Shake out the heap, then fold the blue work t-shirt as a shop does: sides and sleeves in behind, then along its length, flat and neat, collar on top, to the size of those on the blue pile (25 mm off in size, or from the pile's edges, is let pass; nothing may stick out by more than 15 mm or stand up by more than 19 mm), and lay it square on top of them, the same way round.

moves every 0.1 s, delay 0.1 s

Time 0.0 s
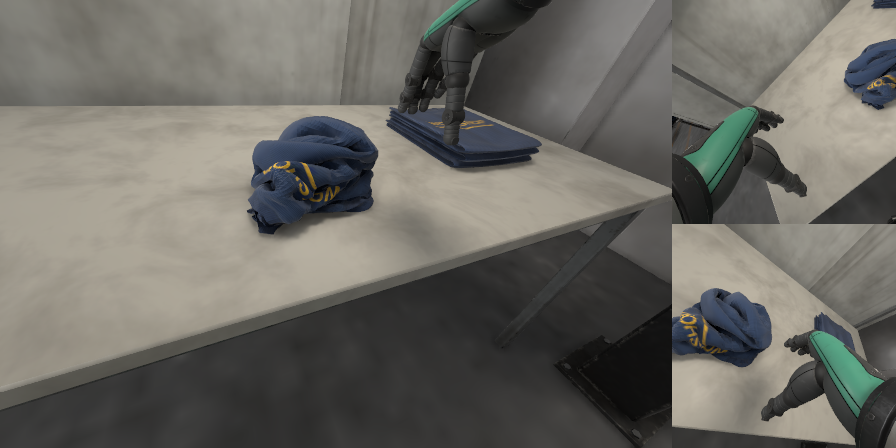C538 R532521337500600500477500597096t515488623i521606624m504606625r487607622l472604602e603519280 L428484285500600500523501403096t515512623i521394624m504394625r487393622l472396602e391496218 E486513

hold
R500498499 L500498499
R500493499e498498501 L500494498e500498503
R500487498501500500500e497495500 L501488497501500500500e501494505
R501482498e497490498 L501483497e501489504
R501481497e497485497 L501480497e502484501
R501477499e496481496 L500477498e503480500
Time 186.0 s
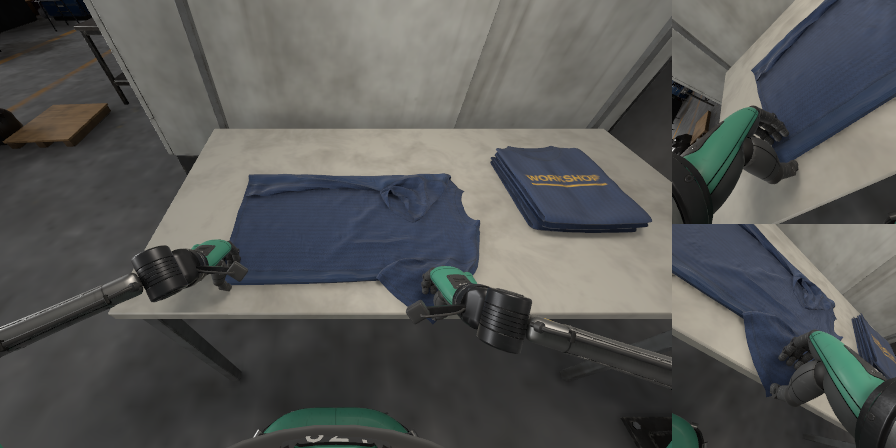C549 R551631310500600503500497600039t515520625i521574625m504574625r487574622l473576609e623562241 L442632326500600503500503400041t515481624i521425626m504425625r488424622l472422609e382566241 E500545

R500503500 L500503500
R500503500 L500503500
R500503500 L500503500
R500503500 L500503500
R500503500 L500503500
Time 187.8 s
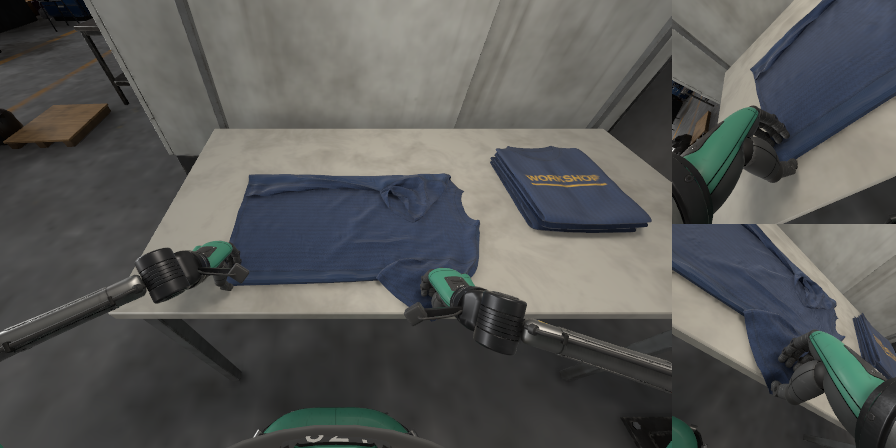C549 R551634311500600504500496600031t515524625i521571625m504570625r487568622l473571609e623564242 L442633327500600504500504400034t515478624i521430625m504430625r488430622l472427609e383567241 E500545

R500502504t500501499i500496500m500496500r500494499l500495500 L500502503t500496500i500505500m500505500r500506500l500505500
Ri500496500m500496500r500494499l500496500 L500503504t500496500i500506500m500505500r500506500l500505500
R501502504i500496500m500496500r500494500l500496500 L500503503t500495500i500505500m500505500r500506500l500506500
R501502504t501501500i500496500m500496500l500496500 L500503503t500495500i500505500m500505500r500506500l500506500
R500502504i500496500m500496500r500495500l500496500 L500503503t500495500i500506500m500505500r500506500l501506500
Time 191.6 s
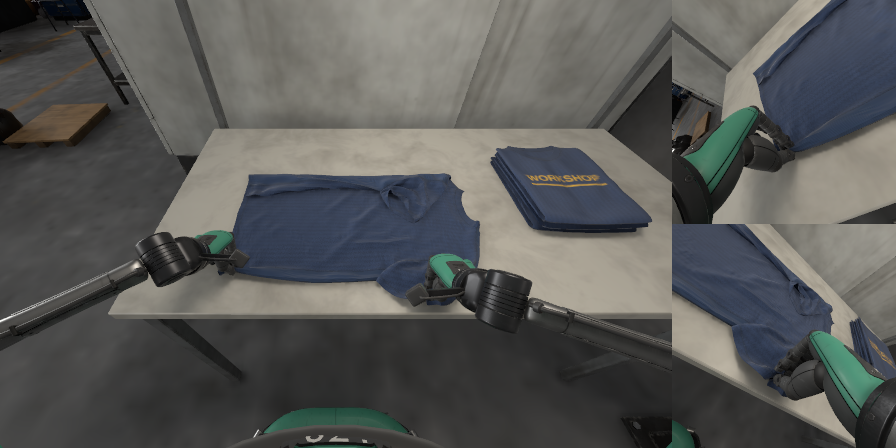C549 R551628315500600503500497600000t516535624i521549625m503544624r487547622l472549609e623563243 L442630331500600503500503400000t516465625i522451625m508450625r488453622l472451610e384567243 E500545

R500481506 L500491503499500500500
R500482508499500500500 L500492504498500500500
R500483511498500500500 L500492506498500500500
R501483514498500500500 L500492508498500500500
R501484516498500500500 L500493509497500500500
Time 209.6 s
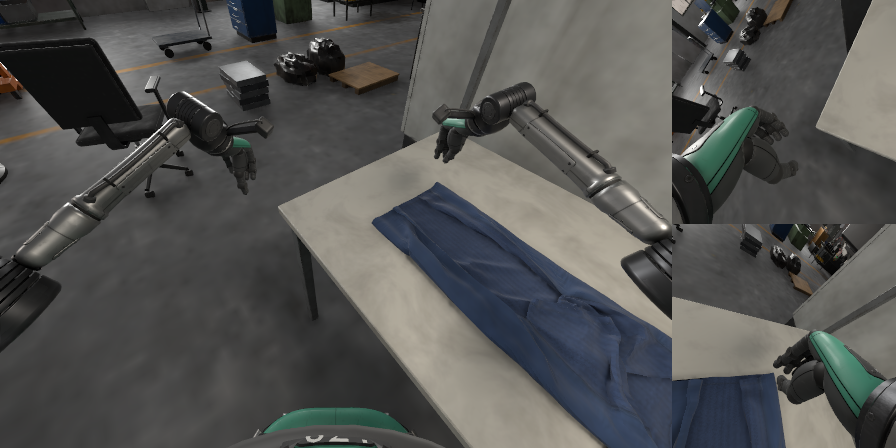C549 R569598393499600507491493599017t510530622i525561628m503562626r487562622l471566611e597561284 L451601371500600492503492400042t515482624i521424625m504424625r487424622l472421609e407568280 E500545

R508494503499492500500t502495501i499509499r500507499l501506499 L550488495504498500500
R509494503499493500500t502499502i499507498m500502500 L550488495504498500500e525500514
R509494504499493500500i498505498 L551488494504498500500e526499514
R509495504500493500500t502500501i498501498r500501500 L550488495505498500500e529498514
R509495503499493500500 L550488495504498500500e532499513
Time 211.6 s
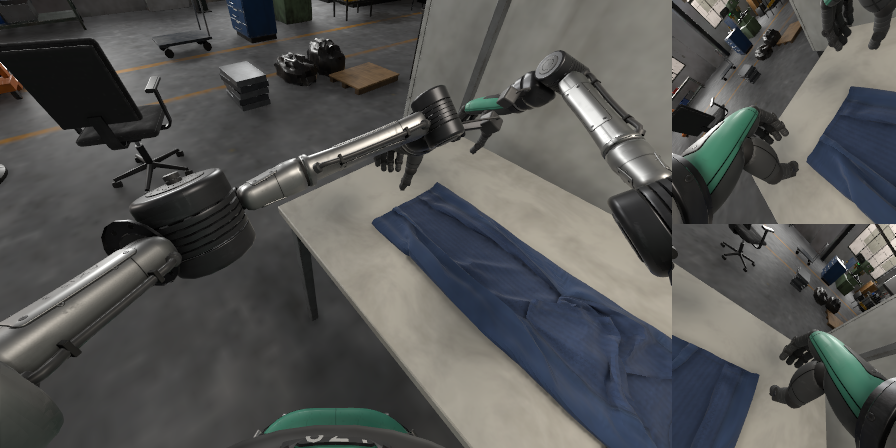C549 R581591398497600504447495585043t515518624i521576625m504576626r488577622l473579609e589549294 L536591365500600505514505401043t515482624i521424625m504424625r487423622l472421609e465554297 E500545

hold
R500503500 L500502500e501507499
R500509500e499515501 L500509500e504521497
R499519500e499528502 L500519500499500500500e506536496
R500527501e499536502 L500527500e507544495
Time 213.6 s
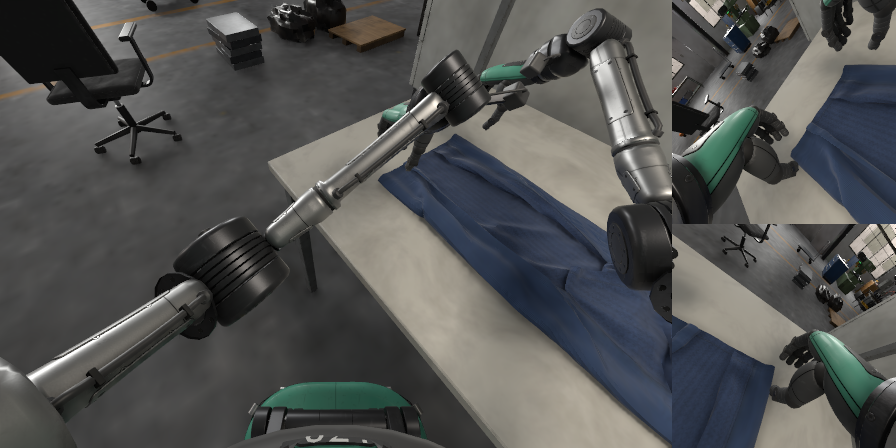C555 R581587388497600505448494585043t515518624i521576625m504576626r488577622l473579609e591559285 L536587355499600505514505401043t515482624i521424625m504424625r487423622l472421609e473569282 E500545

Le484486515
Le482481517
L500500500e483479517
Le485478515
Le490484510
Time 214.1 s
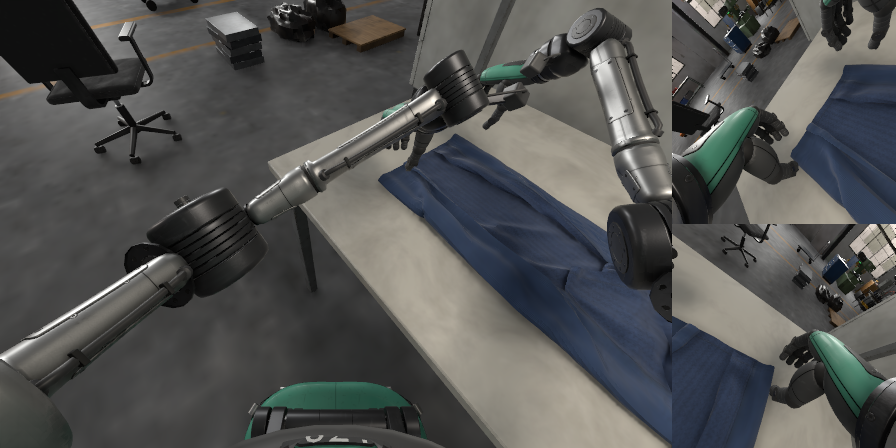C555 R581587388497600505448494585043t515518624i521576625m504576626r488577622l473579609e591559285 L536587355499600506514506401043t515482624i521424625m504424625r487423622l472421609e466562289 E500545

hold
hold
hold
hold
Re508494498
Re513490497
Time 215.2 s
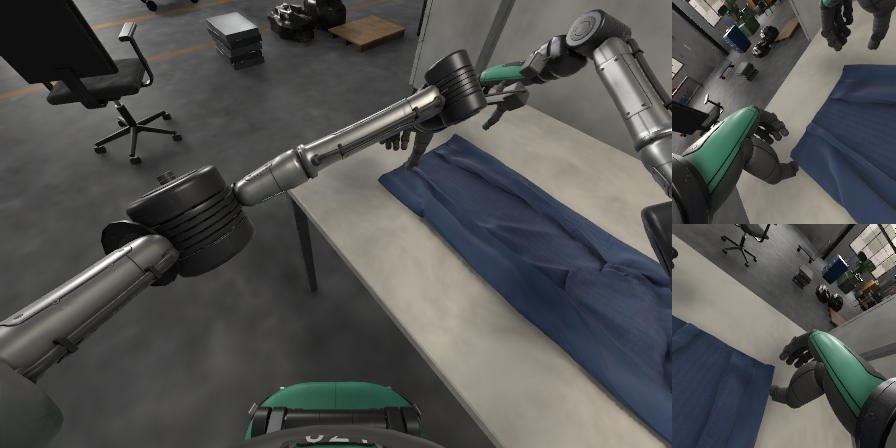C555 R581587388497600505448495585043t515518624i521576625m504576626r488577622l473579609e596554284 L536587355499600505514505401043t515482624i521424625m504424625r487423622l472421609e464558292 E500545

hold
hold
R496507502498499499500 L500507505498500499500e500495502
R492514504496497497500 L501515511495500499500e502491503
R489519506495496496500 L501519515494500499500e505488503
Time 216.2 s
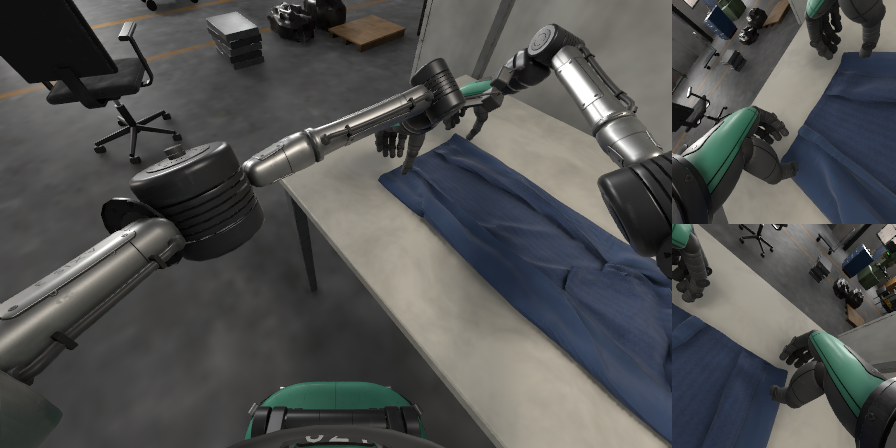C555 R576598391504600494442507581043t515518624i521576625m504576626r488577622l473579609e585549292 L537598363501600493513493401043t515482624i521424625m504424625r487423622l472421609e469551293 E500545

R500516500 L500516500e500501499
hold
hold
hold
hold
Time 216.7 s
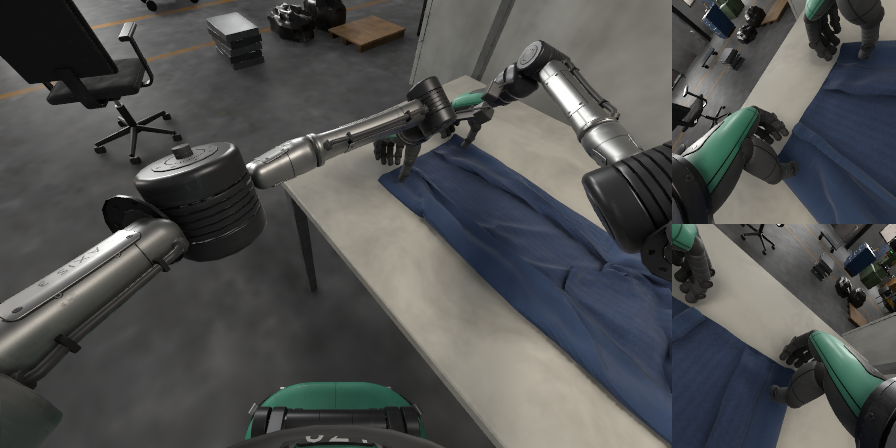C555 R576604391504600494442507581043t515518624i521576625m504576626r488577622l473579609e581549293 L537604364501600493513493401043t515482624i521424625m504424625r487423622l472421609e470551292 E500545

R500501500 L500501499
R500502499 L500502499
R500503499 L500503499
R500503499 L500503500
R500503500 L501504500
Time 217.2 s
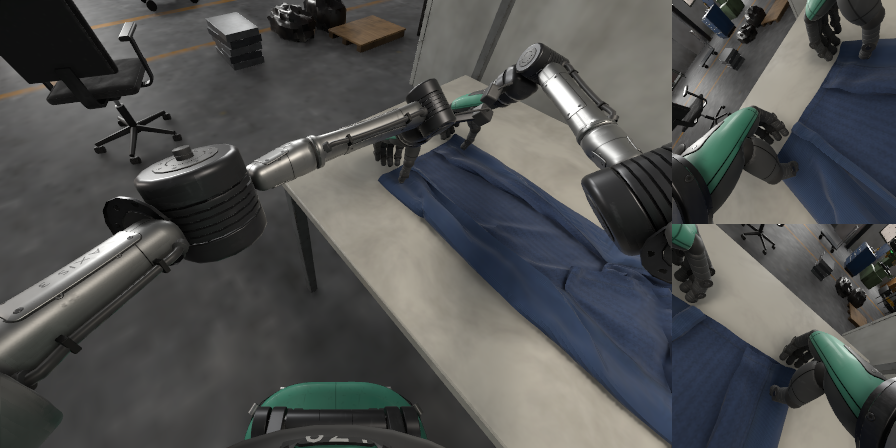C555 R576605391504600494442507581043t515518624i521576625m504576626r488577622l473579609e582550293 L537605364501600493513493401043t515482624i521424625m504424625r487423622l472421609e470551292 E500545

R500503500 L500504500
R500503500 L500503499
R500503500 L500503499
R500503499 L500503499
R500503499 L500504499
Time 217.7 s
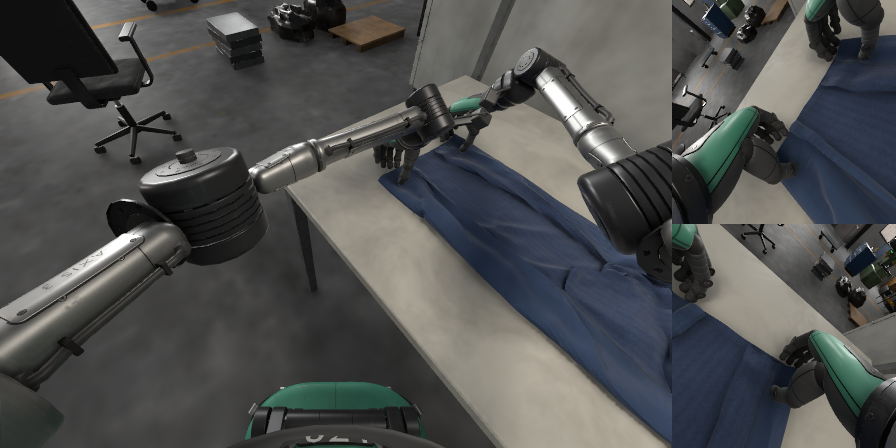C555 R576606391504600494442507581043t515517624i521576625m504576625r488577622l473579609e581550293 L538606364501600494513494401043t515482624i521424625m504424625r487423622l472421609e470552292 E500545

R500504499
R500505500 L500504500499500500500
Rt501500500i501501501m500501500 L500503500
Li501500500
Lt500501500
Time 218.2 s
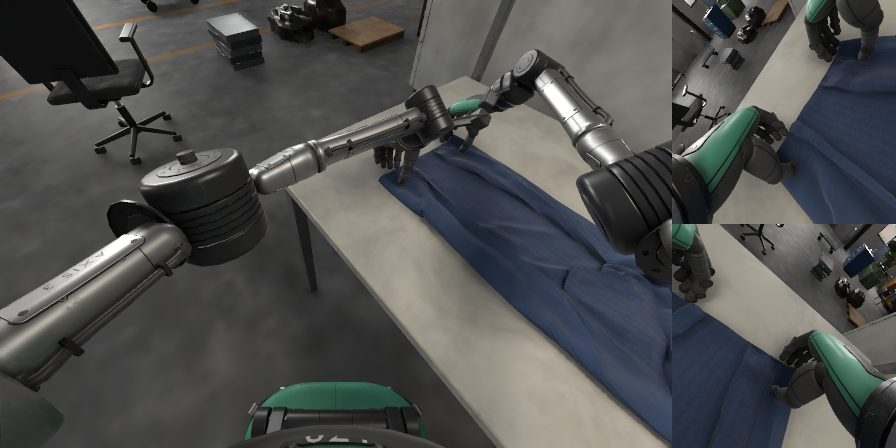C555 R576607392504600495442506581043t515517624i521575625m504576625r488577622l473579609e581550294 L538606364501600494513494401043t515482624i521424625m504424625r487423622l472421609e470552292 E500545

R501505499
hold
Ri501503500 Li500500501
hold
Rt500503500i500498500m500497500r500497500l500498500 Lt500498500i500502500m500502500r500503500l500502500
R501504498t500505500i500496500m500495500r500495500l500496500 L500504499t500495500i500506500m500505500r500505500l500505500
R502504497r500495500l500496500 L500504498r500505500
Rt500505500i500495500m500495500r500495500l500496500 L500503496t500496500m500505500r500505500l500505500
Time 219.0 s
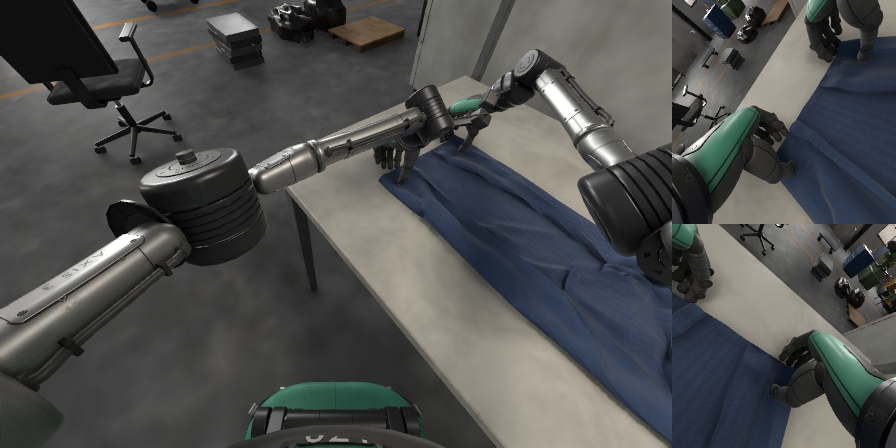C555 R576607391503600495442506581039t515520624i521574625m504573625r488573622l473576609e581550293 L538606364502600494513494401039t515480624i521425626m504427625r487427622l472424609e470552292 E500545

R503504497t500504500m500495500r500495500l500496500 L501503496t500496500i500506500m500505500r500505500l501505500
R503504496t500504500i500496500m500495500r500495500l500496500 L500503496t500496500i500506500m500505500r500505500l501505500
R503504496t500505500i500495500m500495500r500495500l500495500 L501503496t500496500i500506500m500505500r500505500l500505500
R503504496t500504500m500495500r500495500l500495500 L500503496t500496500i500507500m500505500r500505500l500505500
R503504497t500504500i500495500m500495500r500495500l500495500 L501503497t500496500i500507499m500505500r500505500l500505500
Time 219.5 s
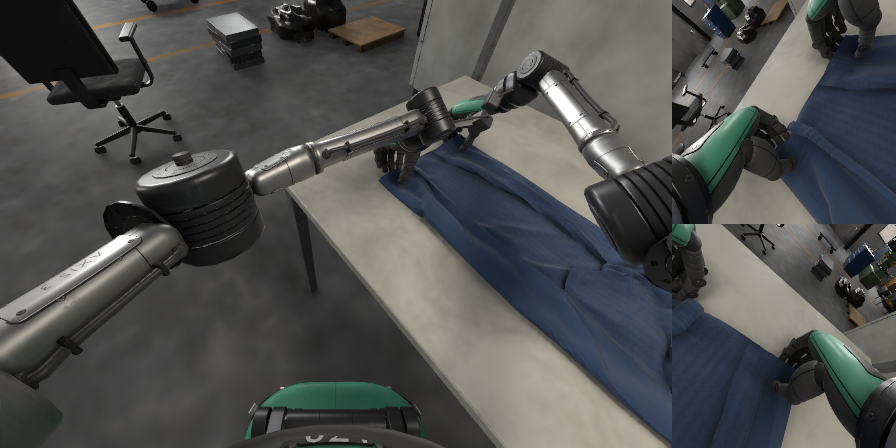C555 R577607390504600495442506581027t515525624i521569625m504566625r488566622l473569609e584552292 L538606362502600494513494401026t515474624i521433626m504435625r487435622l472432609e469553292 E500545

R503504497t500505500i500495500m500495500r500495500l500495500 L500503497t500496500i500507499m500505500r500505500l500505500
R503504497t500504500i500495500m500495500r500495500l500495500 L501503496t500496500i500506500m500505500r500505500l500505500
R503504497t500504500i500495500m500495500r500495500l500495500 L500503496t500496500m500505500r500505500l500505500
R503504497t500504500i500495500m500495500r500495500l500495500 L500503497t500496500i500505500m500505500r500505500l500506500
R503504497t500504500i500495500m500494500r500495500l500495500 L500503497t500496500i500507499m500505500r500505500l500506500
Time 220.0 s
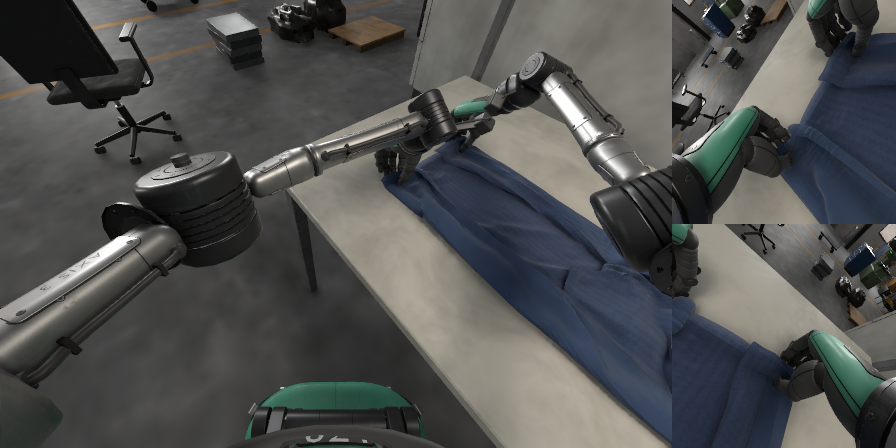C555 R578607389504600494442507581014t515532624i521562626m504558626r488558622l472561609e586554291 L538606361502600493513493401012t515468624i521440626m504442625r487443622l472440609e468553292 E500545

R503504497t500504500i500494500m500494500r500494500l500494500 L500504497t500496500i500507499m500505500r500506500l500506500
R503504497t500504500i500494500m500493499r500494500l500494500 L500504497t500496500i500507499m500506499r500506500l500506500
R503504497t500505500i500494500m500493499r500494500l500494500 L500504497t500495500i500507499m500506499r500506500l500506500
Rt500505500i500493499m500492499r500495499l500494500 Lt500494500i500507499m500507499
R502505498t500501499i500492498 Lt499499499i499503499m500506499
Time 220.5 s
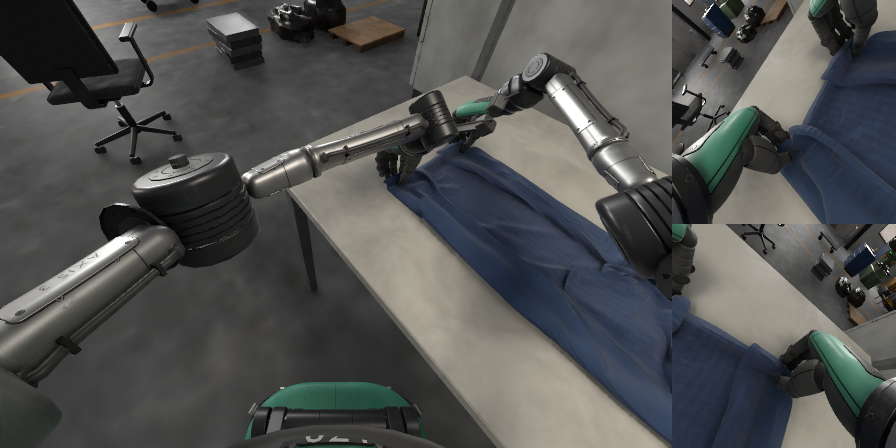C555 R578606388504600495442507581005t515535625i521556627m503553627r487549622l472552610e588555289 L538606359502600494513493401004t516465625i522445627m504447626r487451622l472450610e467553293 E500545

Ri500492498m501496498 L500504499t501484495i498511496m500506497
Rt501518495i499490497m501493496r500499500 Lt503469487i498519492m501509495
Rt503533487i498485493m501490494 Lt505459479i498524489m501512493
Rt505543479i497479489m501487492 Li500524489
R501505500
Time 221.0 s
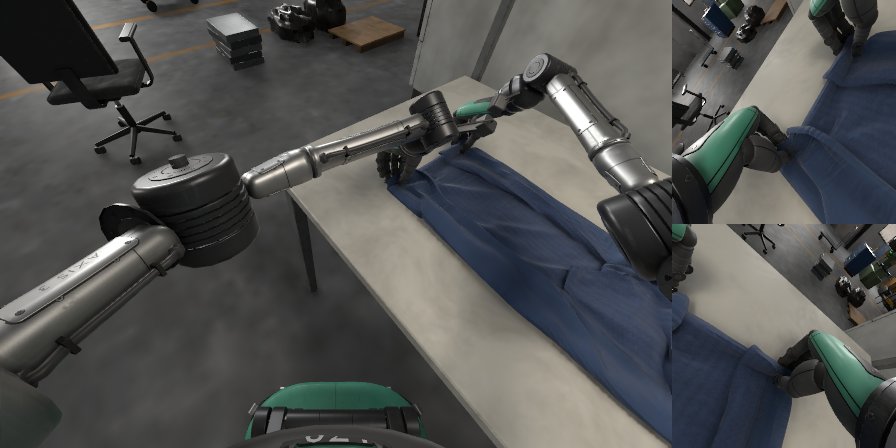C555 R579606387504600495442507581002t515534625i523552626m503550627r487547622l472549609e588555289 L538606359501600493513493401000t516463625i519447626m507449626r487452622l472451609e467554293 E500545

Rm501486492
hold
hold
R501499500501499501500 L501499499501500500500
R502494499502499502500m498485492 L501493499503500501500e496495503
R502489499503500502500 L501489498504500501500m497512493e495491505
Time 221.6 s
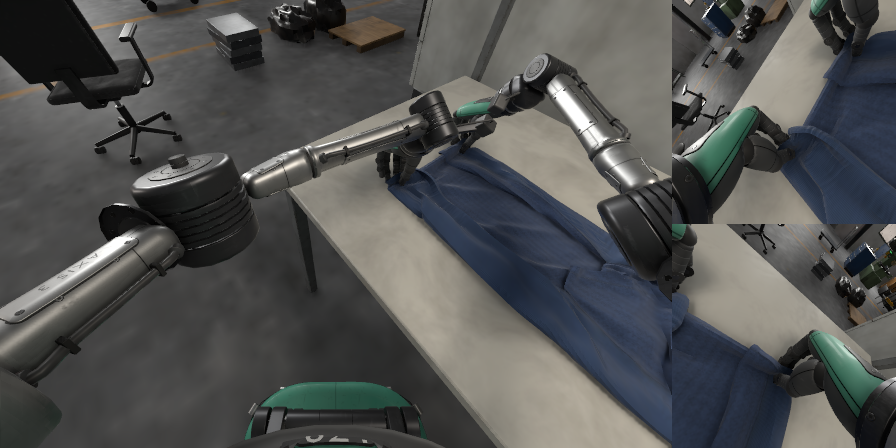C555 R579606387504600495442506581002t516536625i521553626m507552627r487547622l472549609e588555289 L538606359501600494513494401000t517463625i521448626m508449626r487452622l472451609e467554293 E500545

R502486498504500502500 L501486498504500501500e495489505
R501484498504500503500 L500485498504500501500e496489504
R501485498504500503500i498477489 L501485498504500501500e496489504
R501486498503500503500 L501485498504500501500e496489503
R501488498503500502500 L501487498504500501500e497490503
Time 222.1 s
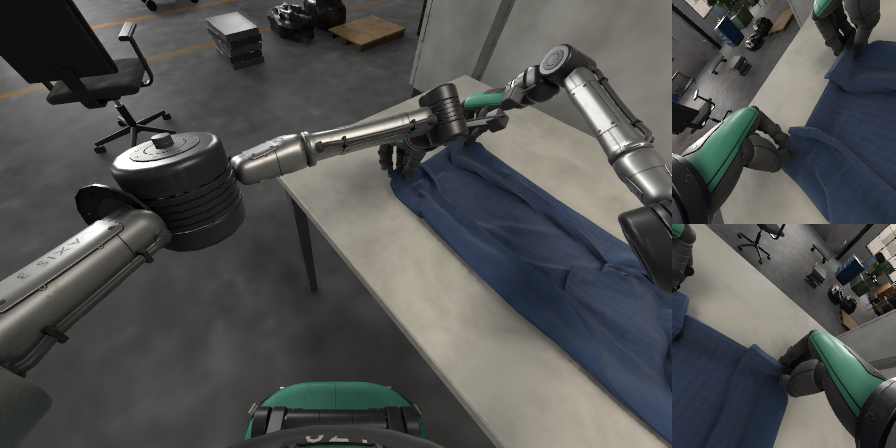C555 R579599386499600501441499581001t515536625i521553626m503551627r487547622l472549609e594557285 L539599358500600501513501401000t517463625i521448626m509449626r487452622l472451609e464548295 E500545

R501490499 L500491499e498493502
hold
R500500500
L500500500
hold
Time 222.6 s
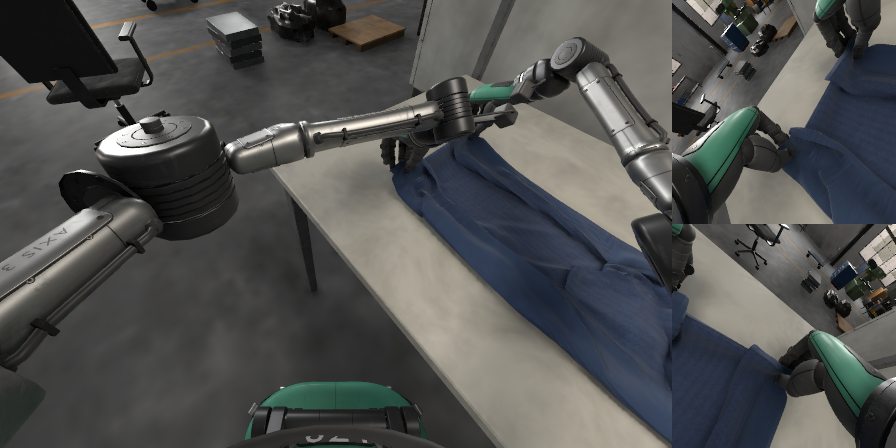C555 R579596386498600504441496581001t515536625i521554626m503551627r487547622l472549609e596557283 L539596358499600505513505401000t517463625i521448626m509449626r487452622l472451609e464546295 E500545

hold
hold
R502486496503500502500 L502486496503500500500
R505472493505500504500 L505473492506500500500
R508463491507500505500 L506464489508500500500
R508464490506500505500 L506465487508500501500
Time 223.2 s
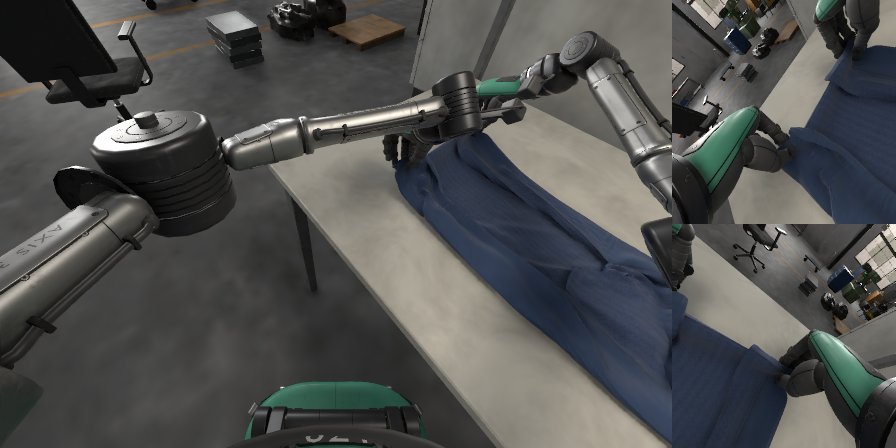C555 R580591385495600507441492581001t515536625i521554626m503551627r487547622l472549609e599557280 L540591356499600508513508401000t517463625i521448626m509449626r487452622l472451609e463544295 E500545

R508469489505500505500 L507469487507500501500e502485502
R509473487504501504500 L509472487506500501500
R510475486504500503500 L510475486505500501500
R511475485504500503500 L510475485504500501500e507483500
R510475486504500503500 L510475485504500501500e507477499
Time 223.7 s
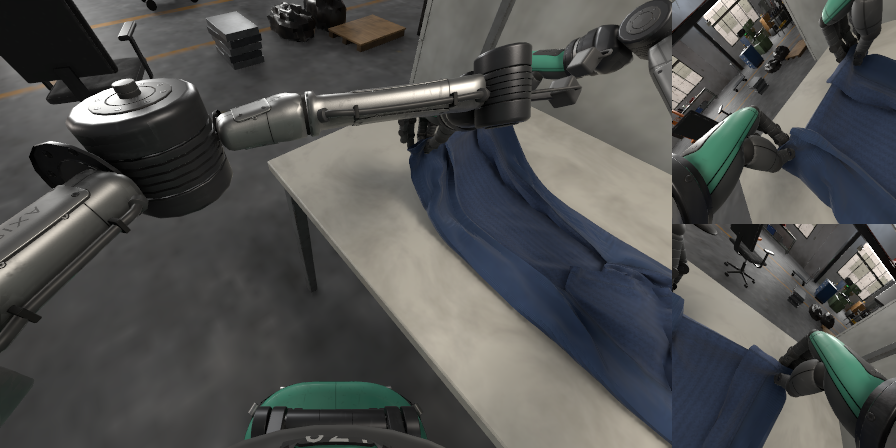C555 R584576379488598516443480580001t515536625i521554626m503551627r487547622l472549609e607557274 L543576351498598520513520403000t517463625i521448626m509449626r487452622l472451609e464538296 E500545

R509477487504500503500 L508476487504500501500e507479499
R506484492 L506484491503500500500
R503494496
hold
hold
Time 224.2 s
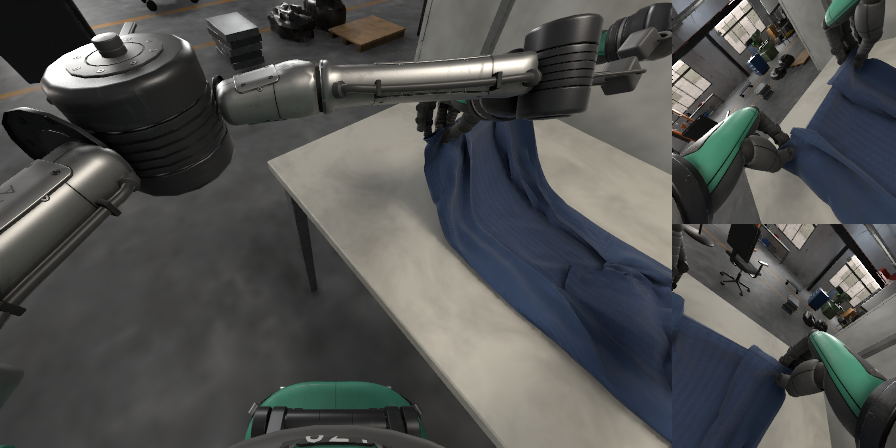C555 R588567375485597521443474578001t515537625i521554626m503552627r487547622l472549609e611556269 L547567346497597526513526404000t517463625i521448626m509449626r487452622l472451609e466530296 E500545

hold
hold
hold
hold
B499499500
B495497500
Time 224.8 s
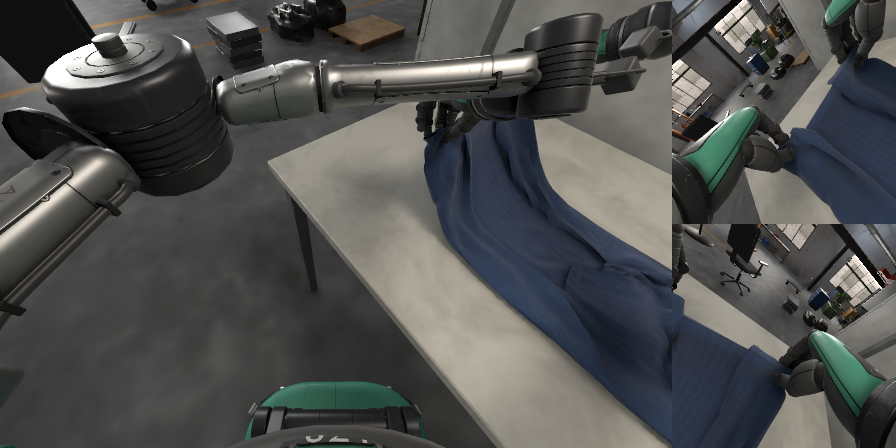C555 R588567375485597521443474578001t515537625i521554626m503552627r487547622l472549609e611556269 L547567346497597525513526404000t517463625i521448626m509449626r487452622l472451609e466530296 E500545

B490493500
B484489500
B479484500
B474481500
B470478500
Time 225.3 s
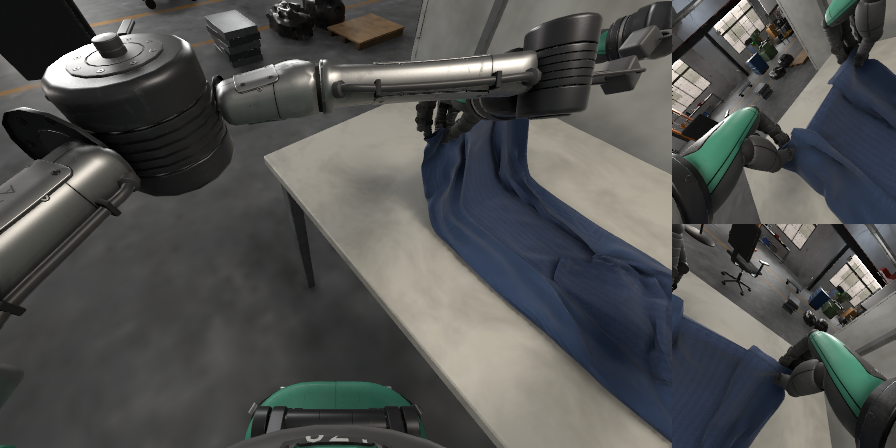C555 R588567374485597521443474578001t515537625i521554626m503552627r487547622l472549609e612556269 L547567346497597525513525404000t517463625i521448626m509449626r487452622l472451609e467530296 E500545

B465475500
B461472500
B458470500
B456468500
B454466500
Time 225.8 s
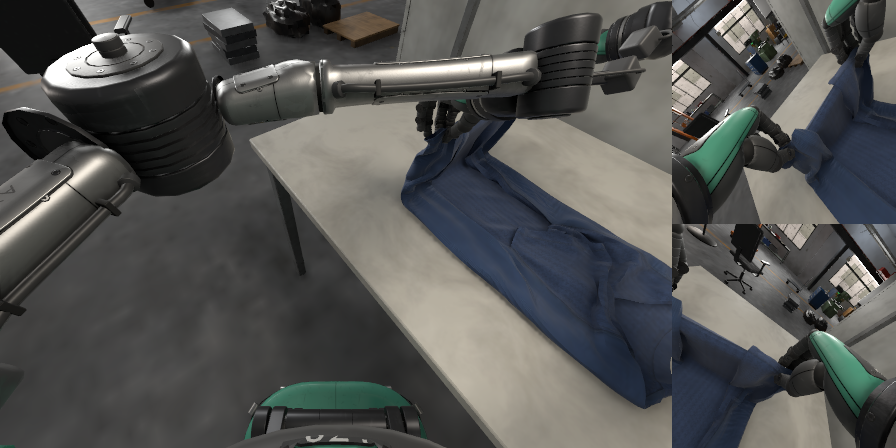C555 R588567375485597521443474578001t515537625i521554626m503552627r487547622l472549609e612556269 L547567346497597525513525404000t517463625i521448626m509449626r487452622l472451609e466530296 E500545

B452465501
B451465500
B451464500
B451465500
B452465500
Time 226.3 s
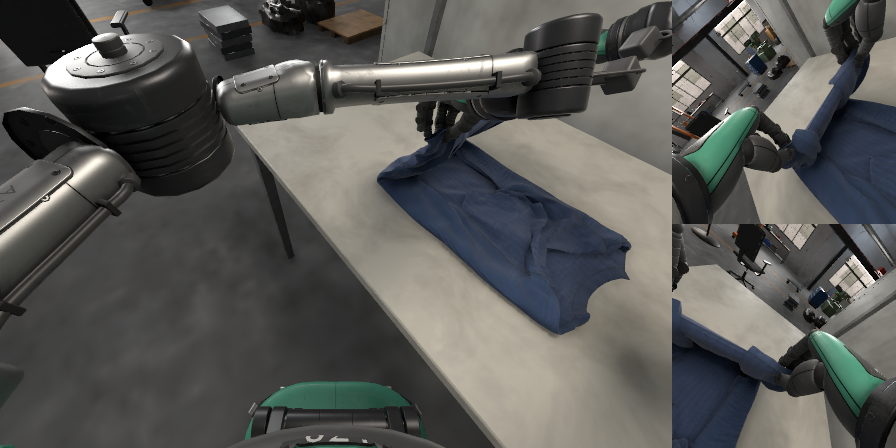C555 R588567375485597521443474578001t515537625i521554626m503552627r487547622l472549609e612556269 L547567346497597525513526404000t517463625i521448626m509449626r487452622l472451609e466530296 E500545

B454467500
B457468500
B460471500
B463473500
B467476500
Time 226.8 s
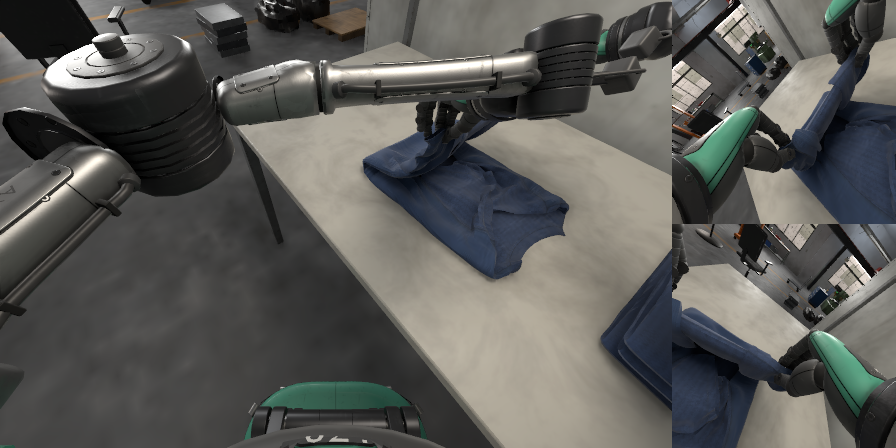C555 R588567375485597521443474578001t515537625i521554626m503552627r487547622l472549609e611556269 L547567346497597525513526404000t517463625i521448626m509449626r487452622l472451609e466530296 E500545

B471479500
B476483500
B481487500
B487491500
B492494500
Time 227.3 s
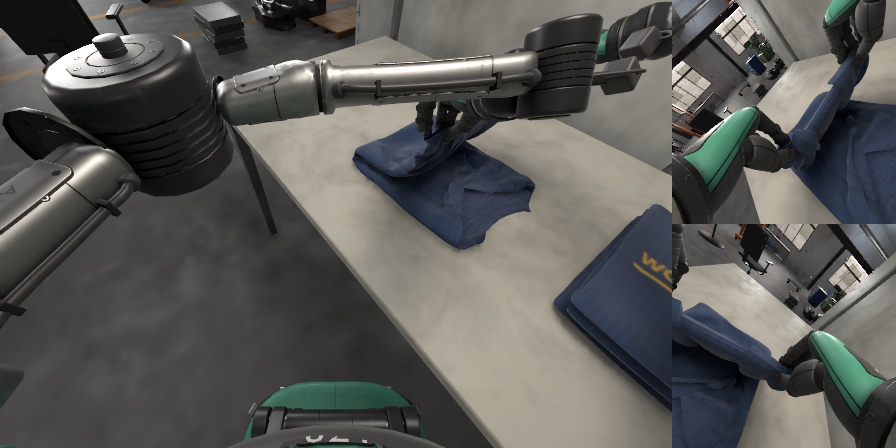C555 R588567375484596521443474578001t515537625i521554626m503552627r487547622l472549609e611556269 L547567346497597526513526404000t517463625i521448626m509449626r487452622l472451609e466531297 E500545

hold
hold
hold
hold
hold
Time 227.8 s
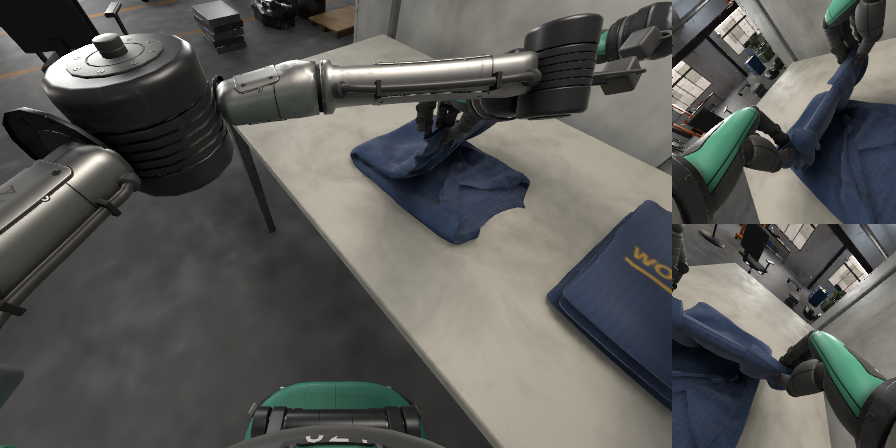C555 R588567375485597521443474578001t515537625i521554626m503552627r487547622l472549609e612556269 L547567346497597525513526404000t517463625i521448626m509449626r487452622l472451609e466530296 E500545

hold
hold
hold
hold
E486502
E459505
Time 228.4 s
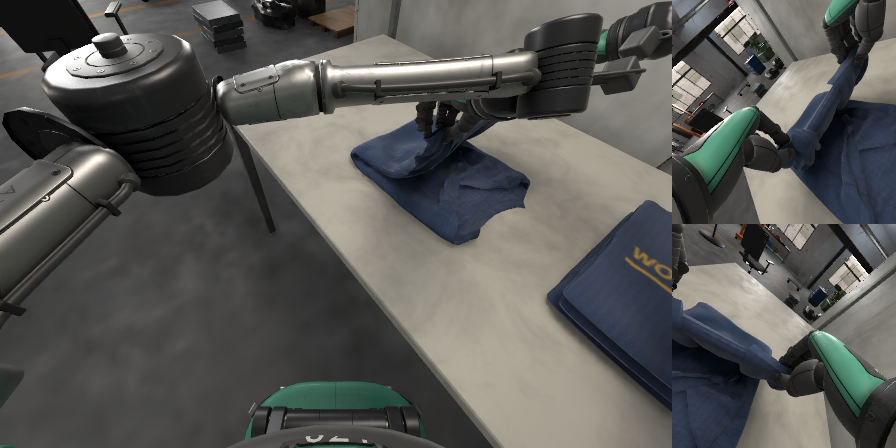C555 R588567375485597521443474578001t515537625i521554626m503552627r487547622l472549609e611556269 L547567346497597525513526404000t517463625i521448626m509449626r487452622l472451609e466530296 E500545

E428509
E409511
E412511
E437507
hold
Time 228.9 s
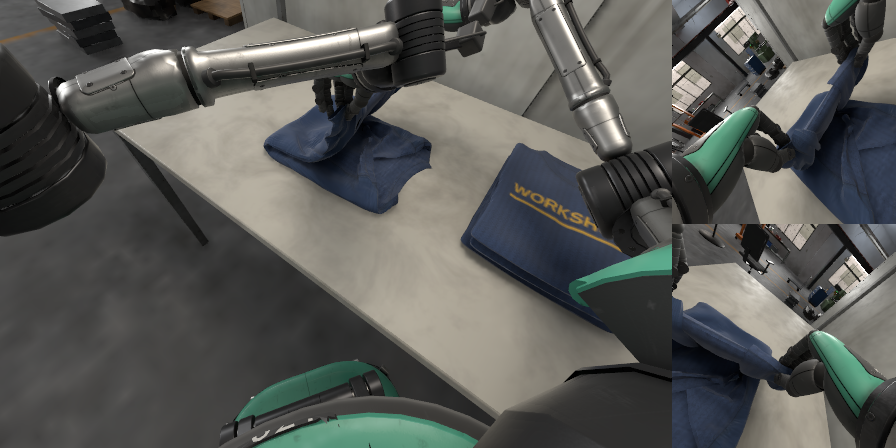C556 R533566396478597514420474554001t515537625i521554626m503552627r487547622l472549609e591555305 L504566355489597523545526415000t517463625i521448626m509449626r487452622l472451609e445530281 E480547

hold
hold
hold
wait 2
R504505497501500501500 L504505497501501501500
R509510494502500503500 L509511494502501501500
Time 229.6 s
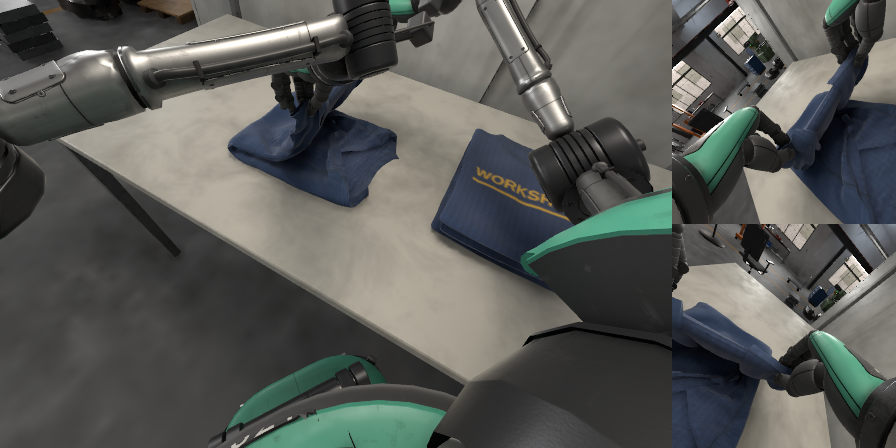C557 R519566398477597513416474547001t515537625i521554626m503552627r487547622l472549609e585555312 L494566355487597522552526418000t517463625i521448626m509449626r487452622l472451609e441530276 E475548

R512514492502501503500 L512514492503502502500
R513514492502501504500 L513513491503502502500
R511514492502501504500 L512513492503501502500
R511514493502500503500 L511515492502501502500
R511513493502500503500 L511515492502502501500
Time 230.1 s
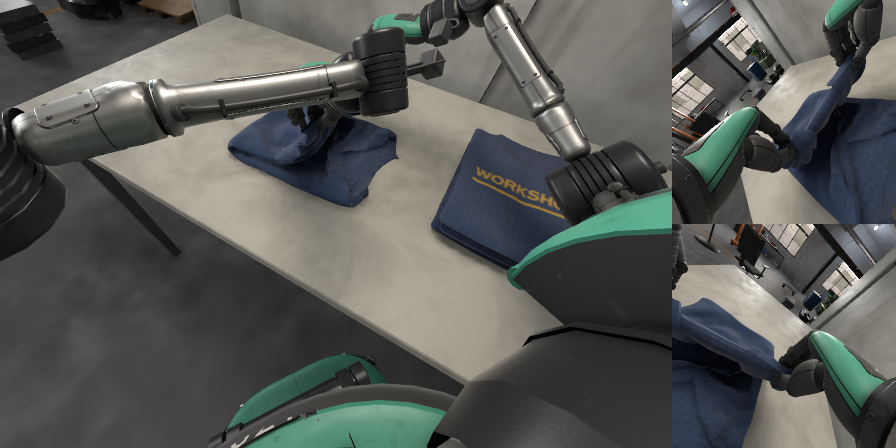C557 R524572395472595516418468547001t515537625i521554626m503552627r487547622l472549609e592559305 L499572351485595526549531418000t517463625i521448626m509449626r487452622l472451609e443533276 E475548

R511514493502501503500 L511514492502502501500
R511514493502501503500 L511513492503502502500
R512514493502501503500 L512514492503501502500e508516499
R511515493501500504500 L511516493502501502500e506523497
R510517494501500503500 L509517494502501501500e506526497
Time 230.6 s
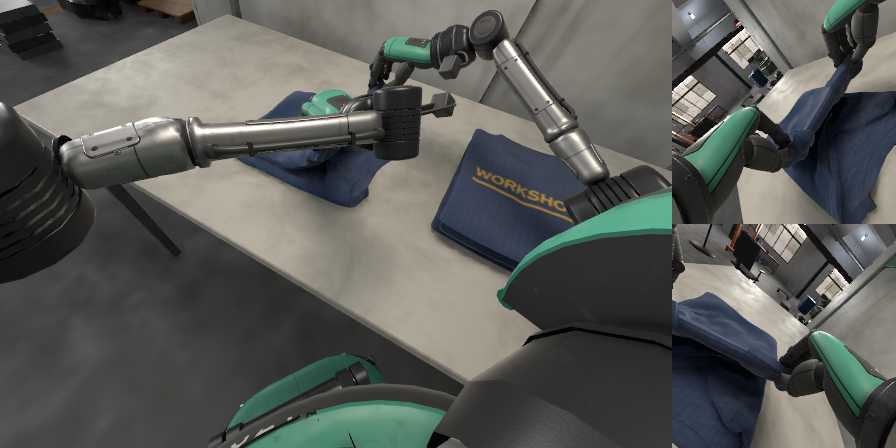C557 R529579392467592520420462547001t515537625i521554626m503552627r487547622l472549609e599562298 L505579348482593531546536419000t517463625i521448626m509449626r487452622l472451609e447538276 E475548

R508518495501500503500 L508517495502502501500e505524496
R508518494502501502500 L508518494502502501500e505524495
R509517494502501502500 L508518494503502501500e506523494
R509518494501500502500 L509518494503501501500e507523493
R509518495501500503500 L509518494503501501500e508523493
